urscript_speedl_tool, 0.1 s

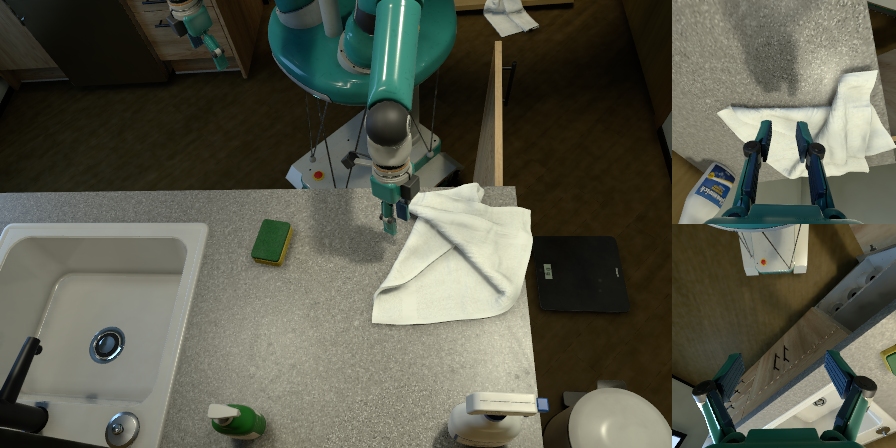R -395 743 876, 0 100 0, 65 0 -76, 96. L -8 849 480, 1 98 -20, 60 16 79, 31. Camera 1821, -13 86 49, 99 15 0

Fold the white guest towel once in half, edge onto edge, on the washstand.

speedl(in_tool([0.000, 0.000, 0.000, 0.00, 0.00, 0.00]), a=5) # right
rq_move(0) # right
speedl(in_tool([-0.034, -0.084, 0.013, 0.15, -0.03, 0.72]), a=5) # left
rq_move(172) # left
